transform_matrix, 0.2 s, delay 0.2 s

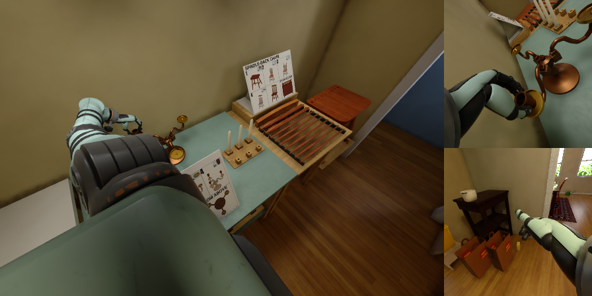R 277 -707 338, 74 6 -67, 8 -100 0, 0, tips 54 81 67, 19 68 88, 4 70 94. L 45 790 202, 1 0 -100, -98 -20 -1, 29, tips 13 -17 104, 20 -59 105, 6 -59 106. Base. Head 54 50. Camera 36 63 787, 37 52 -77, 81 -59 0
right matrix: 0.663 0.084 0.744 0.277 0.055 -0.996 0.063 -0.707 0.746 -0.001 -0.666 0.338; gripper: 0.000; thumb: 0.054 0.081 0.067; index: 0.019 0.068 0.088; middle: 0.004 0.070 0.094
left matrix: 0.200 -0.980 0.005 0.045 -0.980 -0.200 0.000 0.790 0.001 -0.005 -1.000 0.202; gripper: 0.029; thumb: 0.013 -0.017 0.104; index: 0.020 -0.059 0.105; middle: 0.006 -0.059 0.106
base: 0.000 0.000 0.000
head: 0.943 0.873

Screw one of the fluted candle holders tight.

right matrix: 0.663 0.084 0.744 0.277 0.055 -0.996 0.063 -0.707 0.747 -0.001 -0.665 0.338
left matrix: 0.200 -0.980 0.005 0.045 -0.980 -0.200 0.000 0.790 0.001 -0.005 -1.000 0.201; gripper: 0.034; thumb: 0.013 -0.015 0.104; index: 0.020 -0.062 0.105; middle: 0.006 -0.063 0.106
head: 0.942 0.873
